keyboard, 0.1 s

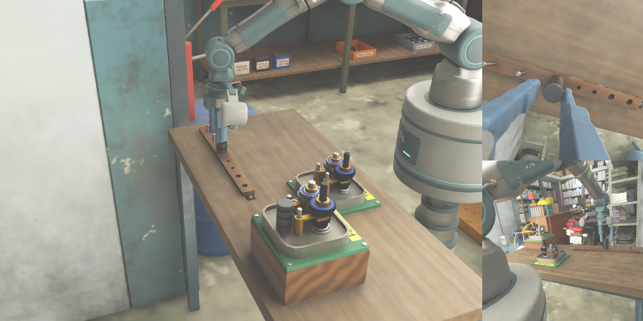R -58 692 1299, -1 100 -1, 35 0 -94, 40. Base. Camera 1567, 0 51 86, 100 0 0

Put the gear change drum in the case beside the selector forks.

> a1 f1 x17
